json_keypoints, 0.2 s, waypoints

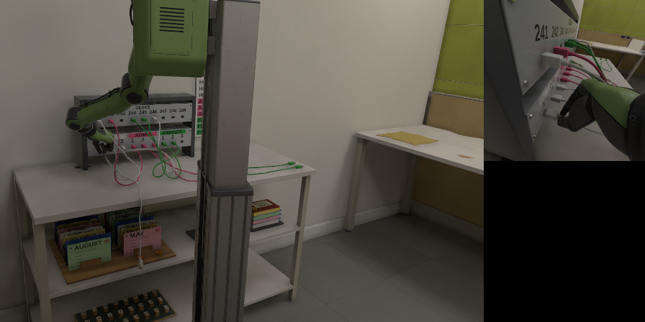R 260 -643 841, 8 -43 -90, -96 -29 5, 0, tips 15 38 124, 16 56 126, 6 43 74, -10 40 66. Base. Camera 126 1091 1352, -25 -92 -30, -97 24 7
{"arm": {"points": [250.2, -591.7, 948.5, 269.7, -640.3, 840.0, 250.6, -646.1, 841.0], "thumb": [14.9, 37.8, 124.5], "index": [16.2, 55.9, 125.8], "middle": [6.5, 43.4, 73.8], "ring": [-9.8, 39.9, 65.6]}, "base": [0.0, 0.0, 0.000]}

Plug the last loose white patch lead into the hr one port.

{"arm": {"points": [250.2, -592.0, 948.4, 269.8, -640.5, 840.0, 250.7, -646.3, 840.9], "thumb": [17.0, 57.8, 117.5], "index": [19.2, 35.9, 117.8], "middle": [6.5, 43.4, 70.9], "ring": [-9.8, 39.9, 62.8]}}
